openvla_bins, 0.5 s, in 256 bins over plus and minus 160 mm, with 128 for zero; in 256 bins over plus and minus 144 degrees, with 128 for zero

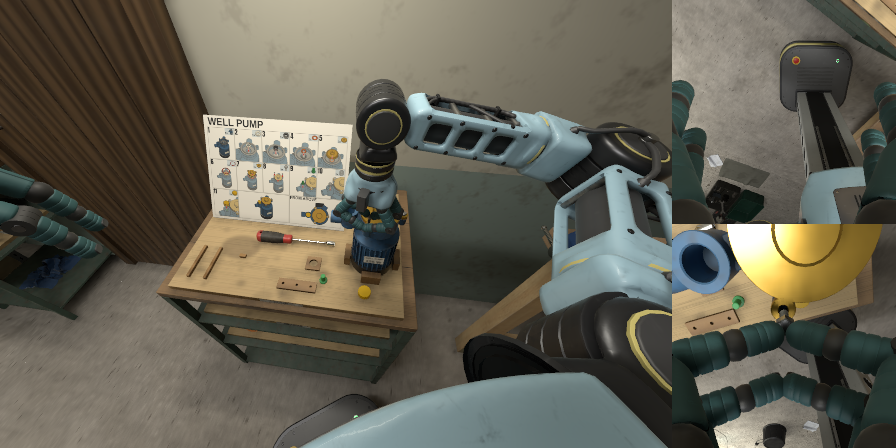R 59 4 478, 0 66 75, 91 31 -27, 0, tips 19 -7 109, 19 9 109, -19 5 107, -19 -6 107. L -306 29 221, 0 66 75, 91 -31 27, 112, tips 19 66 131, 19 -66 131, -19 -66 131, -19 66 131. Base. Head -24 49. Camera 1391, 0 -66 -75

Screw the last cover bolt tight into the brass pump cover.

128 135 135 128 128 128 1 128 128 128 128 128 128 128 128 128 128 128 128 128 128 128 128 128 128 255 128 128 128 128 128 128 128 128 128 128 128 128 128 128 128 128 128
